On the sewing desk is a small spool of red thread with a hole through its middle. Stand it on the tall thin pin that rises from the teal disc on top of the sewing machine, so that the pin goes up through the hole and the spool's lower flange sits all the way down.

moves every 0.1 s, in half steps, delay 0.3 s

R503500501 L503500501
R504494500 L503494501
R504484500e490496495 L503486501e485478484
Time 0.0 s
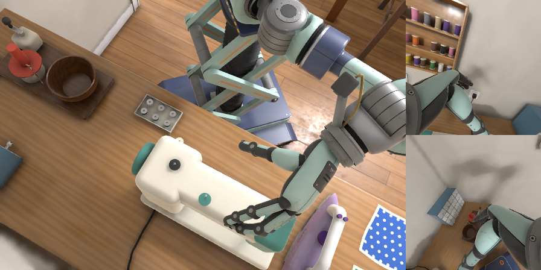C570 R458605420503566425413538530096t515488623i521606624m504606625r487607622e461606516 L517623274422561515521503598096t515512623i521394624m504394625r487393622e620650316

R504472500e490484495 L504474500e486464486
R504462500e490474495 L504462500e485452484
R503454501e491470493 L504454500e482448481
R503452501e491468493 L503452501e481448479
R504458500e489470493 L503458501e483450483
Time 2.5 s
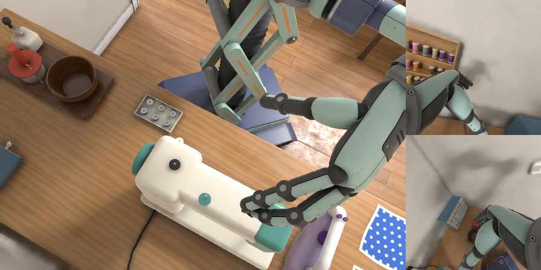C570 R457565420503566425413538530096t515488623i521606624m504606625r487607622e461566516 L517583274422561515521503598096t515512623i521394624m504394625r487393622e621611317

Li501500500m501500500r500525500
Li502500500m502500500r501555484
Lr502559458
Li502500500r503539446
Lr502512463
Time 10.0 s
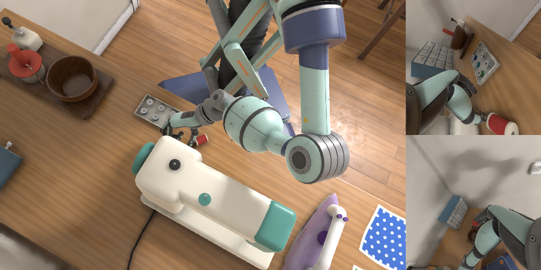C570 R458565420503566425413538530096t515488623i521606624m504606625r487607622e461566516 L492744332485587452595499469046t520486625i523425626m506425625r490460566e564651294

L535446508493522505500
L547454512490530508500
L555472515488534509500
L559488514488534509500
L556498513490534508500
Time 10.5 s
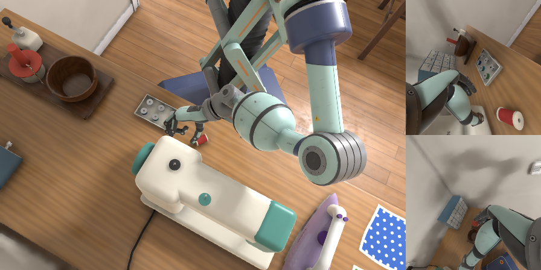C570 R458565420503566425413538530096t515488623i521606624m504606625r487607622e461566516 L498732334474584452589502455050t515486625i523421626m506421625r490460566e570641291

L552506512490534508500
L547510510490534508500
L539514507492534507500
L533518502492536507500
L523526498490536508500
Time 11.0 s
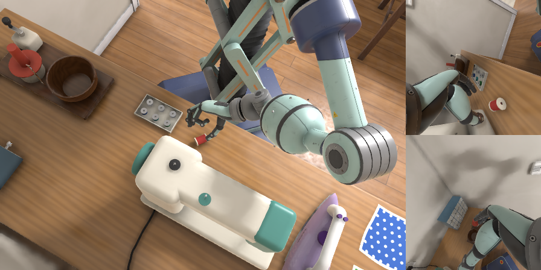C570 R458565420503566425413538530096t515488623i521606624m504606625r487607622e461566516 L511731338452576456570503429050t515486625i523421626m506421625r490460566e576634291

L511536496490534508500
L497542493494526507500
L488540490497514503500t500499500i500501500
L486534492498506501500t500496500i500503500m500503500
L490526495500502500500t500494500m500502500
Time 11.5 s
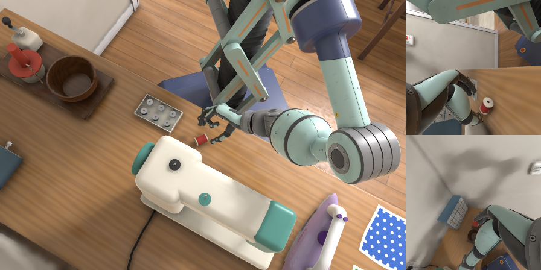C570 R458565420503566425413538530096t515488623i521606624m504606625r487607622e461566516 L514739338435569469544501410050t515486625i523421626m506421625r490460566e576635291

L492518497t500499500i500501500m500500501
L496510500t500499500i500501500m500500501
L500504500m500502500
hold
L501502497i501501500
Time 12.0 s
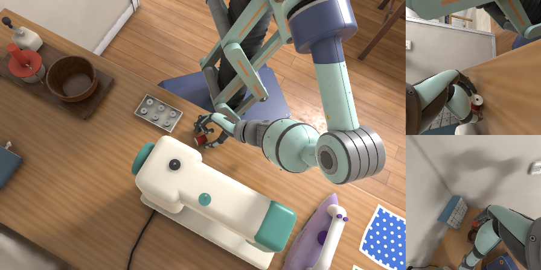C570 R458565420503566425413538530096t515488623i521606624m504606625r487607622e461566516 L511746336434569470542501409045t515483625i523424626m506422626r490460566e574641292

hold
Lt500499500m500501500
L502500499
L502498499t500494499i500503499m500503499r500500499
Lt500490498i500505499m500505499r500500497
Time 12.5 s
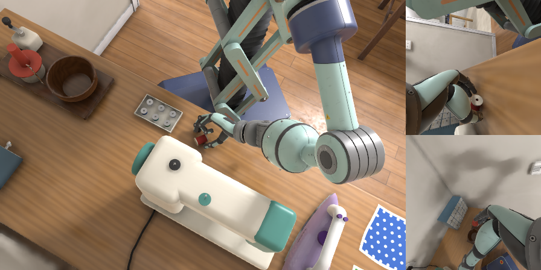C570 R458565420503566425413538530096t515488623i521606624m504606625r487607622e461566516 L511746336434569471542501409043t515482625i523424625m506424625r490460566e574641292

Lt501485497i500508499m500507498
Lt501488498m500506499r500500497
Lt500504501i500499501m500499501r500500503
Lt499508502m500501502
Lt500503501i500500501m500499501r500500503
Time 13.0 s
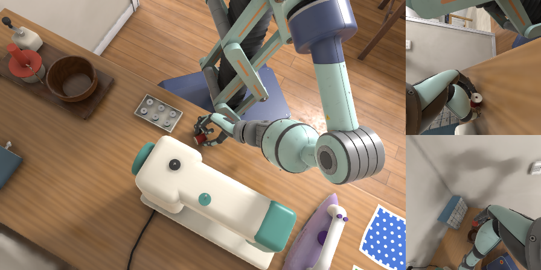C570 R457565420503566425413538530096t515488623i521606624m504606625r487607622e461566516 L511746336434569470542501409023t516469622i524431625m506431624r490460563e574641292

Lt500493499i500505499m500504499r500500498
Lt501485497i499508499m500506498
Lt501487497i499507498m500506498r500500497
L502498499t501492498r500500497
L499486503t501492498i500506499r500500497
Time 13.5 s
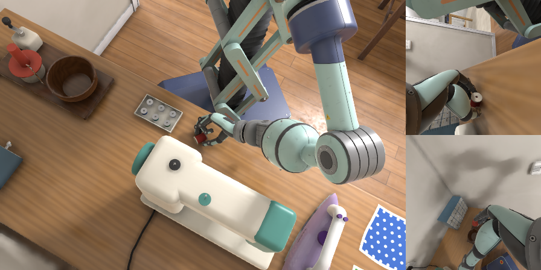C570 R458565420503566425413538530096t515488623i521606624m504606625r487607622e461566516 L511746336434569470542501409022t515470623i523432625m506433624r490460564e574641292

L494470507502498499500m500504499r500500497
L477452517510494498500t501491498r500500497
L455436532522488496500t501490497i499506498m500505499
L438430541530484495500t501489497i499507498r500499497
L431434543530486495500
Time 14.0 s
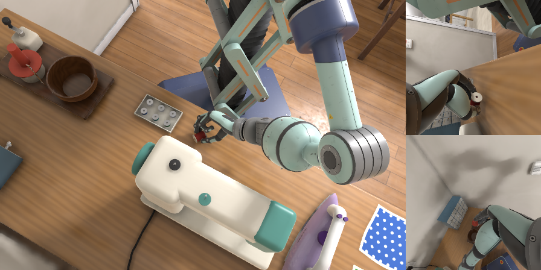C570 R458565420503566425413538530096t515488623i521606624m504606625r487607622e461566516 L509740338435570471544503410021t515469624i524433625m506434624r490460560e575637291

L428436540529486493500t501488497
L425438539531486490500r500499499
L427440534532488490500e460512496
L428438530532486490500
L429438523530484489500
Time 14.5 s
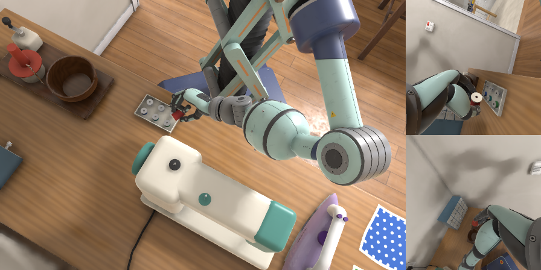C570 R458565420503566425413538530096t515488623i521606624m504606625r487607622e461566516 L489722349444581483557523421020t515469624i524433625m506434625r490458557e572635290

L436440518529484487500
L442440509529484487500
L449440502529482487500
L457440495527480487500
L463440486527478486500
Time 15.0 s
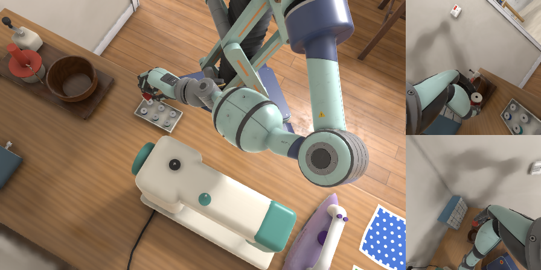C570 R457565420503566425413538530096t515488623i521606624m504606625r487607622e461566516 L470706356456590501571535439020t515469624i524433625m506434625r490458556e563634289

L471442479527478486500
L479442474525478486500
L488440464523476487500
L496442456523474487500
L505444451521474488500
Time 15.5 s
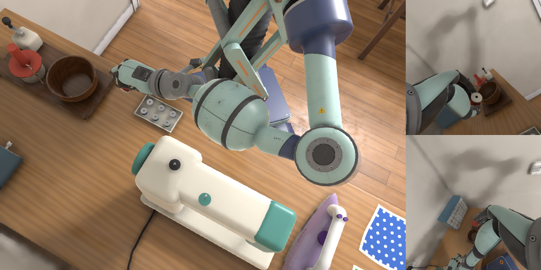C570 R457565420503566425413538530096t515488623i521606624m504606625r487607622e461566516 L460689352467593516586537464020t515469624i524433625m506434625r490458556e560627287

L515442443521472488500
L525446435521472488500
L531450430520472490500
L540452425519472493500
L547454422519470493500
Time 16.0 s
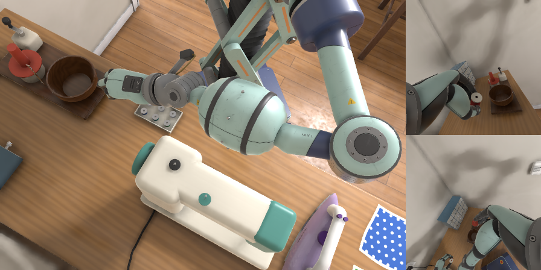C570 R457565420503566425413538530096t515488623i521606624m504606625r487607622e461566516 L461674337473592527595530494020t515469624i524433625m506434625r490458556e573618288

L555458419519470493500e552490519
L559462418518472495500e552494523
L564468420518474497500e548496525
L568474419518474497500
L570476420516474498500
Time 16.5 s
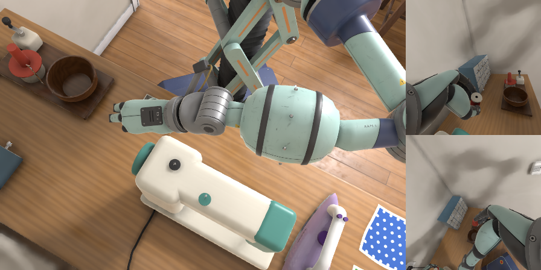C570 R458565420503566425413538530096t515488623i521606624m504606625r487607622e461566516 L473662315470589534594522525020t515469624i524433625m506434625r490458556e595612296

L573482421517476500500
L573488423519476499500
L577492421520474501500
L577500426520474501500e519520516
L576506430522476502500e513520512
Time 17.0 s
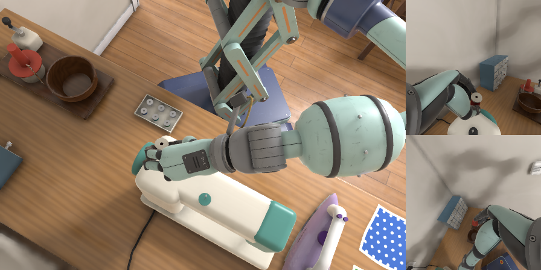C570 R458565420503566425413538530096t515488623i521606624m504606625r487607622e461566516 L491656293462583541585514551020t515469624i524433625m506434625r490458556e612611308

L561510447520478501500e503508503
L542514465517482500500
L523512481513488499500
L512506491508494499500
L506504498504496499500
